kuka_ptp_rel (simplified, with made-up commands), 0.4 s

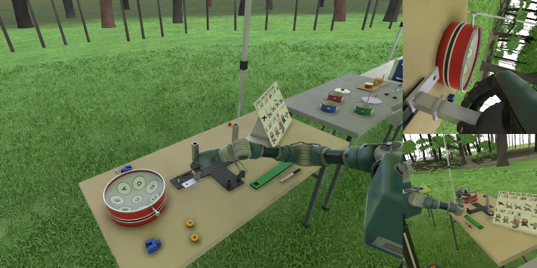R joints 58 23 -54 88 27 -50 -37, 730 -6 147, 82 -25 -52, 29 96 -1, 17, tips 16 30 124, 23 62 125, 6 61 126, -10 43 56, -22 42 51. Torso joints 613. Base. Camera 246 694 822, 47 -71 -52, -84 -54 -1

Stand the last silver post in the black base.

PTP_REL {A1 4.01, A2 -2.59, A3 -0.92, A4 -15.80, A5 7.22, A6 9.01, A7 -8.78}
GRIP(2.7)
